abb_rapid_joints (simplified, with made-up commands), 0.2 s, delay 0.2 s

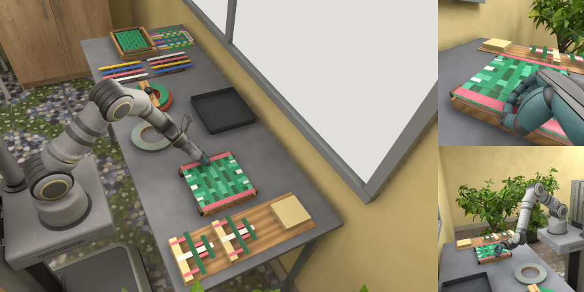R joints -9 44 18 105 91 -61 13, 553 50 31, 64 -3 -77, -1 -100 3, 0, tips 15 31 91, 16 46 91, 6 36 62. Torso joints 523. Base. Camera 192 -639 945, 34 59 -73, 90 -44 7
MoveAbsJ [-8.7,44.4,17.5,104.8,91.2,-60.9,12.5], v10, fine, tool0;
g_MoveTo 0.0;
Set_thumb [15.0,30.7,90.6];
Set_index [15.6,46.4,91.5];
Set_middle [5.6,36.3,61.7];
Set_torso [522.6];
Set_base [0.0,0.0,0.0];

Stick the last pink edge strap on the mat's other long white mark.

MoveAbsJ [-8.8,45.0,17.3,104.7,90.8,-60.8,13.0], v20, fine, tool0;
g_MoveTo 0.4;
Set_thumb [14.5,32.7,89.6];
Set_index [15.1,47.2,91.4];
Set_middle [4.7,36.2,62.1];
Set_base [-0.1,-0.1,0.0];
